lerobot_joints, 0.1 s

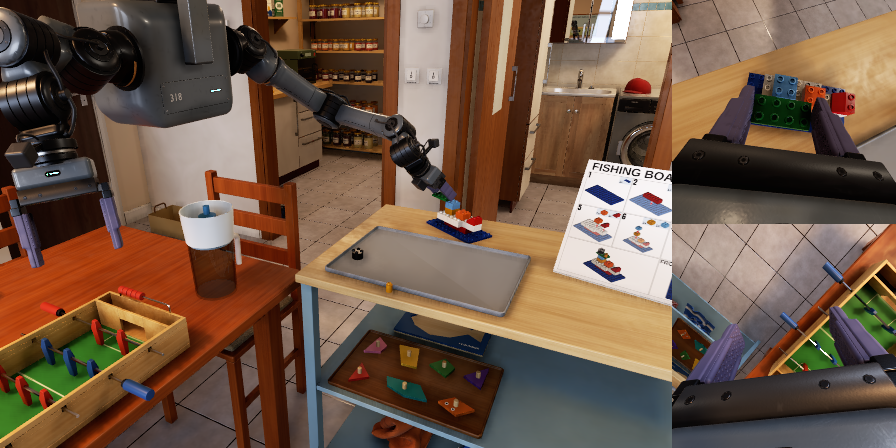R joints 30 115 -38 127 -61 0 -24, 343 -529 308, 28 -13 -95, -62 -78 -8, 94. L joints 31 48 -39 86 -44 -77 -51, 575 478 122, 38 61 -70, 84 -54 0, 63. Torso joints 496. Base. Camera 965 -886 591, -45 81 -38, 88 48 -2
{"right_j1.pos": 29.8, "right_j2.pos": 115.0, "right_j3.pos": -38.4, "right_j4.pos": 127.3, "right_j5.pos": -60.7, "right_j6.pos": -0.4, "right_j7.pos": -24.1, "right_grip.pos": 100, "left_j1.pos": 30.6, "left_j2.pos": 47.5, "left_j3.pos": -38.7, "left_j4.pos": 86.3, "left_j5.pos": -44.4, "left_j6.pos": -77.4, "left_j7.pos": -50.9, "left_grip.pos": 67, "t1.pos": 496.2, "forward.pos": 0.0, "left.pos": 0.0, "turn_left.pos": 0.0}

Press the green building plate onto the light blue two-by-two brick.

{"right_j1.pos": 29.8, "right_j2.pos": 114.9, "right_j3.pos": -38.4, "right_j4.pos": 127.4, "right_j5.pos": -60.8, "right_j6.pos": -0.5, "right_j7.pos": -24.0, "right_grip.pos": 100, "left_j1.pos": 32.4, "left_j2.pos": 48.2, "left_j3.pos": -40.3, "left_j4.pos": 84.2, "left_j5.pos": -43.1, "left_j6.pos": -75.4, "left_j7.pos": -52.0, "left_grip.pos": 56, "t1.pos": 496.3, "forward.pos": 0.1, "left.pos": 0.1, "turn_left.pos": 0.0}
